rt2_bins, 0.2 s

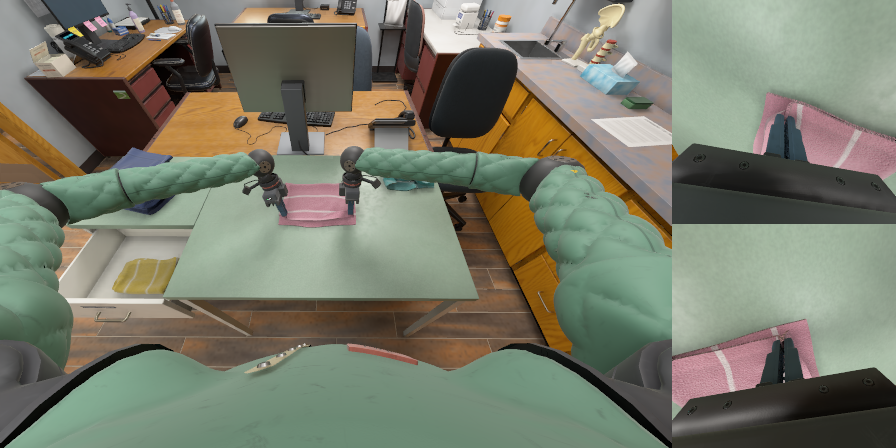R 677 -56 833, -21 1 -98, -98 0 21, 4. L 668 200 834, -21 -21 -96, 98 0 -21, 3. Base. Head 0 54. Camera 138 2 1510, 57 0 -82, 0 -100 0

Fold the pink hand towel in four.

0 128 128 128 128 128 128 190 128 128 128 128 128 128 191 128 128 128 128 128
